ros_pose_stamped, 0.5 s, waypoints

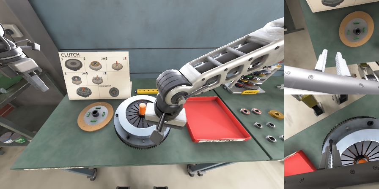R 277 -66 145, -1 0 -100, 21 98 0, 5. L 419 420 232, -1 -1 -100, -34 -94 1, 24. Base. Head 0 45. Camera 121 0 489, 71 0 -71, 0 -100 0
right_pose: {position: {x: 0.2770, y: -0.0663, z: 0.1450}, orientation: {x: -0.103, y: -0.995, z: 0.001, w: 0.003}}
right_gripper: {position: 0.0054}
left_pose: {position: {x: 0.4192, y: 0.4196, z: 0.2323}, orientation: {x: 0.985, y: -0.173, z: -0.003, w: 0.004}}
left_gripper: {position: 0.0237}
base: {forward: 0.0000, left: 0.0000, turn_left: 0.000}
head: {pan: 0.001, tilt: 0.786}

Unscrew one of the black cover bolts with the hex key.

right_pose: {position: {x: 0.2734, y: -0.0710, z: 0.1424}, orientation: {x: -0.561, y: -0.828, z: 0.000, w: 0.000}}
right_gripper: {position: 0.0004}
left_pose: {position: {x: 0.4193, y: 0.4193, z: 0.2323}, orientation: {x: 0.985, y: -0.173, z: -0.003, w: 0.004}}
base: {forward: 0.0000, left: 0.0001, turn_left: 0.000}
